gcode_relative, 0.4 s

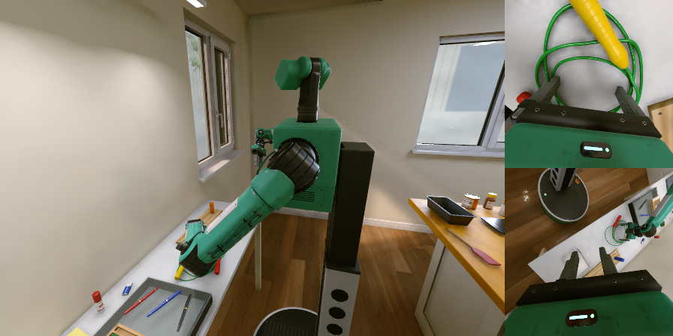R 354 -423 1204, -6 53 -85, 30 82 49, 40. L 545 48 812, 1 0 -100, 81 -59 0, 110. Base. Camera 20 804 1606, 28 -91 -31, -96 -29 -1

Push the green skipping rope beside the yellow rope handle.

T1 G91 G1 X-0.2 Y-0.4 Z-0.1
T2 G91 G1 X0.4 Y0.0 Z-0.9 A0.4 B-0.1 C16.4 S109.7
